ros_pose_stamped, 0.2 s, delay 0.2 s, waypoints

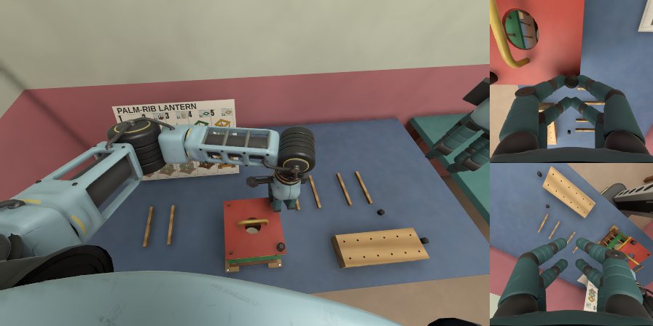R 383 -310 436, 0 0 -100, -76 64 0, 12, tips 19 -14 131, 19 14 132, -19 14 131, -19 -14 131. L 352 -45 209, 0 0 -100, 96 26 0, 12, tips 19 14 130, 19 -14 130, -19 -6 128, -19 5 128. Base. Camera 122 10 719, 54 10 -84, 17 -98 0
right_pose: {position: {x: 0.3829, y: -0.3097, z: 0.4362}, orientation: {x: -0.422, y: 0.907, z: -0.001, w: 0.001}}
right_gripper: {position: 0.0122}
right_thumb: {thumb_x: 0.0187, thumb_y: -0.0139, thumb_z: 0.1312}
right_index: {index_x: 0.0186, index_y: 0.0145, index_z: 0.1316}
right_middle: {middle_x: -0.0186, middle_y: 0.0142, middle_z: 0.1311}
right_ring: {ring_x: -0.0186, ring_y: -0.0137, ring_z: 0.1311}
left_pose: {position: {x: 0.3522, y: -0.0450, z: 0.2088}, orientation: {x: -0.607, y: -0.795, z: -0.001, w: 0.001}}
left_gripper: {position: 0.0116}
left_thumb: {thumb_x: 0.0190, thumb_y: 0.0138, thumb_z: 0.1304}
left_index: {index_x: 0.0186, index_y: -0.0140, index_z: 0.1302}
left_middle: {middle_x: -0.0186, middle_y: -0.0059, middle_z: 0.1279}
left_ring: {ring_x: -0.0186, ring_y: 0.0055, ring_z: 0.1278}
base: {forward: 0.0000, left: 0.0000, turn_left: 0.000}

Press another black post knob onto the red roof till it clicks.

right_pose: {position: {x: 0.3832, y: -0.3091, z: 0.4363}, orientation: {x: -0.422, y: 0.907, z: -0.002, w: 0.001}}
right_gripper: {position: 0.0124}
right_thumb: {thumb_x: 0.0187, thumb_y: -0.0141, thumb_z: 0.1312}
right_index: {index_x: 0.0186, index_y: 0.0146, index_z: 0.1316}
right_ring: {ring_x: -0.0186, ring_y: -0.0138, ring_z: 0.1311}
left_pose: {position: {x: 0.3529, y: -0.0439, z: 0.2054}, orientation: {x: -0.610, y: -0.793, z: -0.002, w: 0.000}}
left_gripper: {position: 0.0011}
left_thumb: {thumb_x: 0.0190, thumb_y: 0.0049, thumb_z: 0.1274}
left_index: {index_x: 0.0186, index_y: -0.0001, index_z: 0.1251}
left_middle: {middle_x: -0.0186, middle_y: 0.0011, middle_z: 0.1250}
left_ring: {ring_x: -0.0186, ring_y: -0.0013, ring_z: 0.1250}
base: {forward: 0.0000, left: 0.0003, turn_left: 0.000}
